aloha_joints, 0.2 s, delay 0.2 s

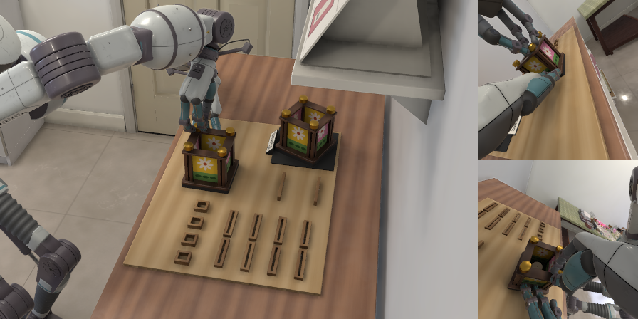R joints 160 -19 -106 72 123 -116 169, 587 284 140, 2 -3 -100, 2 -100 3, 4, tips 24 43 153, 33 61 153, 8 75 155. L joints 16 71 35 129 92 -70 -25, 550 408 0, 18 4 -98, -62 78 -8, 36, tips 73 -127 92, 38 -178 119, 6 -190 125. Torso joints 284. Base. Camera 1351 -858 1114, -39 68 -62, 87 49 0
[0.276, 1.233, 0.615, 2.257, 1.603, -1.222, -0.439, 0.30, 0.073, -0.127, 0.092, 0.038, -0.178, 0.119, 0.006, -0.190, 0.125, 2.798, -0.335, -1.851, 1.250, 2.142, -2.017, 2.958, 0.04, 0.024, 0.043, 0.153, 0.033, 0.061, 0.153, 0.008, 0.075, 0.155, 0.284, 0.000, 0.000, 0.000]

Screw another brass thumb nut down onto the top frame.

[0.273, 1.296, 0.579, 2.258, 1.582, -1.229, -0.402, 0.18, 0.073, -0.128, 0.092, 0.041, -0.175, 0.121, 0.006, -0.180, 0.135, 2.797, -0.329, -1.848, 1.258, 2.141, -2.013, 2.952, 0.05, 0.024, 0.043, 0.152, 0.033, 0.062, 0.153, 0.009, 0.076, 0.154, 0.284, 0.000, 0.000, 0.000]
